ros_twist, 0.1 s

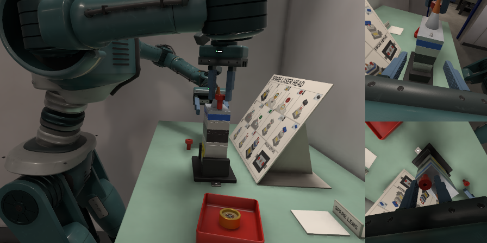R 375 -43 220, 1 0 -100, -86 52 -1, 34. L 376 95 154, 1 -94 -34, -100 -1 0, 76. Base. Camera 276 -717 304, 1 97 -22, 100 0 5

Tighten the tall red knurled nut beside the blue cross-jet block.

right_twist: {linear: {x: 0.000, y: 0.000, z: 0.000}, angular: {x: 0.00, y: 0.00, z: 0.00}}
right_gripper: {position: 0.015}
left_twist: {linear: {x: 0.000, y: 0.000, z: 0.000}, angular: {x: 0.00, y: 0.00, z: 0.00}}
left_gripper: {position: 0.076}
cmd_vel: {linear: {x: 0.000, y: 0.000}, angular: {z: 0.00}}
